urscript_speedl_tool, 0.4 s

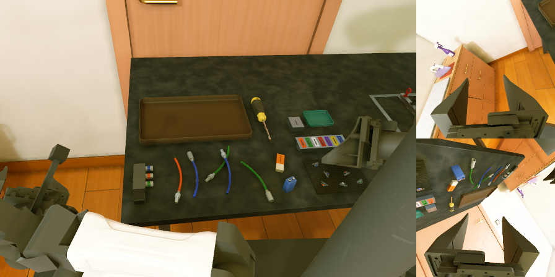R 305 507 437, -75 44 49, -66 -57 -49, 72. L -312 497 361, -51 44 74, 79 57 21, 75. Camera 701, 4 72 69, 100 -6 0

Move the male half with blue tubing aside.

speedl(in_tool([0.000, -0.010, 0.094, 0.23, 0.20, -0.05]), a=5) # right
rq_move(67) # right
speedl(in_tool([0.016, 0.024, -0.003, -0.07, 0.10, 0.28]), a=5) # left
rq_move(14) # left
